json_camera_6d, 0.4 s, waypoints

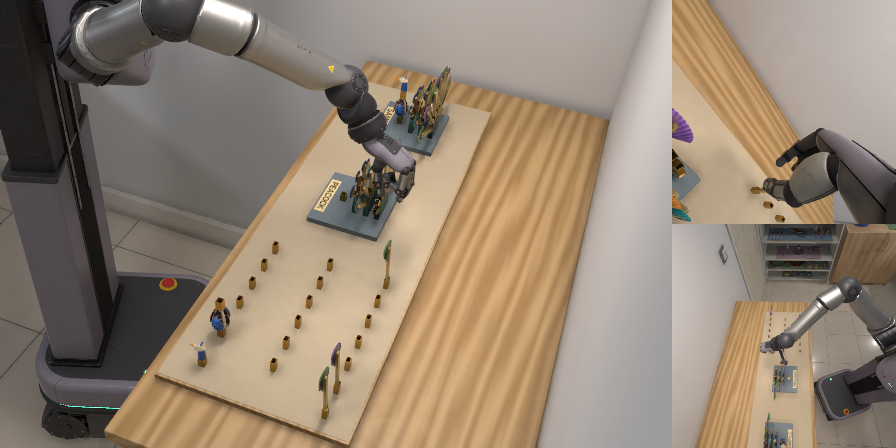R 93 -51 1347, -10 81 58, 92 30 -26, 10, tips 13 24 104, 13 55 105, 6 38 60, -9 34 55. Base. Camera 1015, 6 -74 -67
{"arm": {"position": [0.093, -0.051, 1.347], "rotation": [0.379, -0.504, 0.776, 0.920, 0.298, -0.256], "gripper": 0.010, "thumb": [0.013, 0.024, 0.104], "index": [0.013, 0.055, 0.105], "middle": [0.006, 0.038, 0.060], "ring": [-0.009, 0.034, 0.055]}, "base": [0.000, 0.000, 0.000]}

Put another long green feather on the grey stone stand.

{"arm": {"position": [0.091, 0.031, 1.323], "rotation": [0.372, -0.430, 0.823, 0.920, 0.292, -0.262], "gripper": 0.010, "thumb": [0.013, 0.024, 0.104], "index": [0.013, 0.054, 0.105], "middle": [0.006, 0.038, 0.061], "ring": [-0.009, 0.034, 0.055]}, "base": [0.000, 0.000, 0.000]}
